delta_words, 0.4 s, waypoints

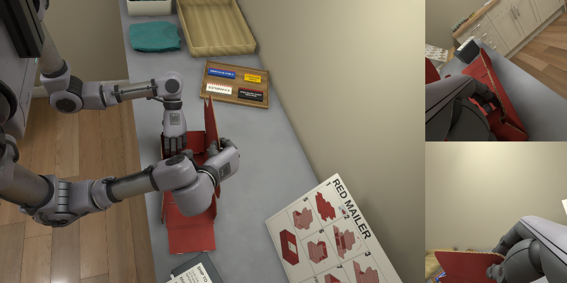R 103 710 517, -13 50 85, 95 -17 25, 0, tips 15 41 124, 21 53 125, 5 51 126, -11 48 122, -28 45 108. L -39 938 670, 1 100 -1, -15 1 99, 56, tips 15 -17 124, 24 -88 126, 5 -87 125, -14 -82 121, -34 -73 109. Base. Camera 986, 10 80 59, 99 -12 0

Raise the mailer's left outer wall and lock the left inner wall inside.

R left 2 down 6 near 1 tipaway 0t501534482i498477488m500489495r500495497l499501501 L left 2 down 6 away 7 tipaway 0 close 4t500495500i500499500m500501500r500500501l501505500 B500500500
